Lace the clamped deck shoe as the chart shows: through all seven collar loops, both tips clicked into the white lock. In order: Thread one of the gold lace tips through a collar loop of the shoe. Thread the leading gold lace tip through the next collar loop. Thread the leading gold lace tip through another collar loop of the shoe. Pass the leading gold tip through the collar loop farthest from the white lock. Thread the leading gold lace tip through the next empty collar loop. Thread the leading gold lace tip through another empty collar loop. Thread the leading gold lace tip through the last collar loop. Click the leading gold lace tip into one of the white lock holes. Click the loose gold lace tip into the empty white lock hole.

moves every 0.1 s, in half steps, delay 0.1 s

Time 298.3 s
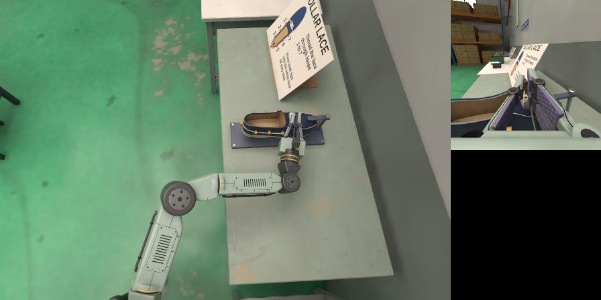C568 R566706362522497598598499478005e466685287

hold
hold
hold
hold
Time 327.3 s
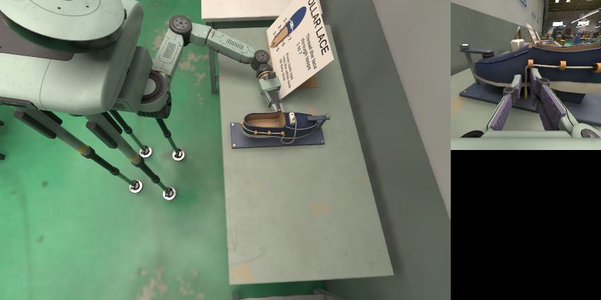C568 R557732385529510405404500471014e453706466

hold
R502500494498496499500
R502500492
R502500492
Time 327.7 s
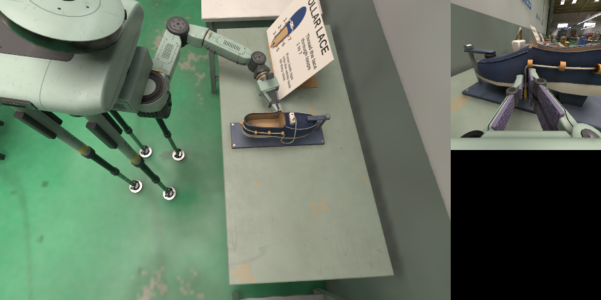C568 R556732385533509406406500467008e451707466

R502500492500498500500
hold
hold
R503500497502512501500
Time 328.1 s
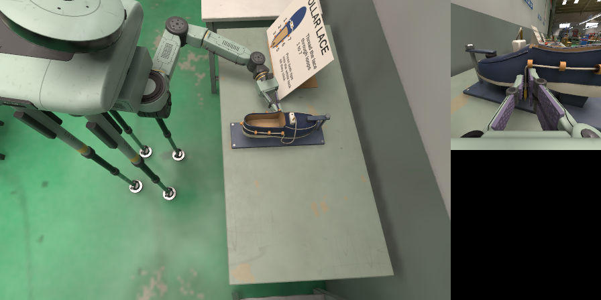C568 R556732385534509406406500466008e451707466

R504500499502522501500
R506500496502524501500
R507500492500518500500
R504500493500510500500
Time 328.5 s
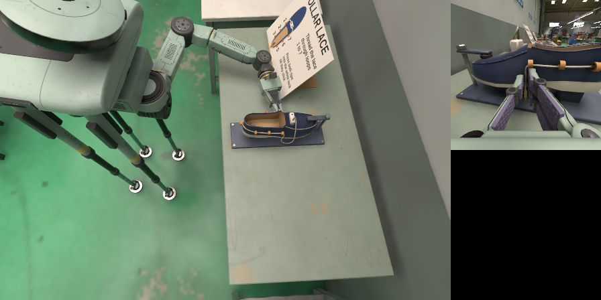C568 R557732384520510403402500480008e460706464

hold
R502500494500500500500
hold
hold
R502500494500500500492
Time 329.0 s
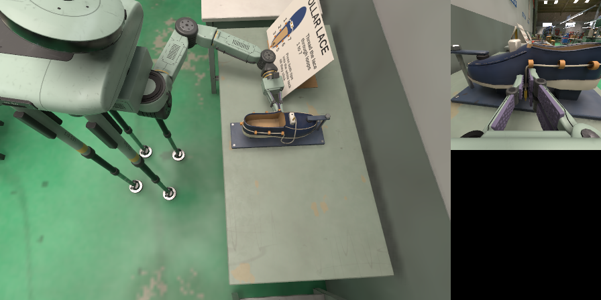C568 R557732384517510402401500483008e461706464

hold
hold
hold
hold
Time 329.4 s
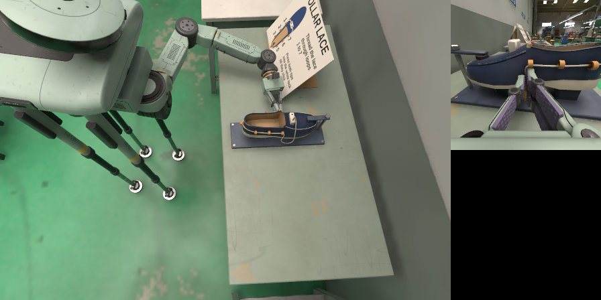C568 R557732384516511402401500484002e461706464

hold
hold
hold
hold
